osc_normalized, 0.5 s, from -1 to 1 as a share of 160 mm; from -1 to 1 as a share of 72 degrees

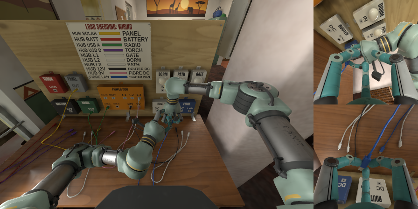R 557 -84 158, 4 -4 -100, 42 91 -2, 15, tips 0 -19 132, 12 8 131, -11 7 130. L 494 -31 264, 92 -39 0, 4 9 99, 33, tips 0 24 147, 21 -12 146, -21 -12 146. Base. Head 0 36. Camera 114 1 609, 81 0 -59, 0 -100 0

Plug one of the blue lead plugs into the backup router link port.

[-0.024, -0.265, 0.290, -0.013, -0.008, -0.036, 0.99, 0.000, 0.000, 0.000, 0.000, 0.000, 0.000, -0.008, -0.002, 0.003, -0.036, -0.330, -0.161, -0.032, 0.012, -0.011, 0.53, 0.000, 0.000, 0.000, 0.000, 0.000, 0.000, 0.000, 0.000, 0.000, 0.000, 0.000, 0.000, 0.000, 0.000]
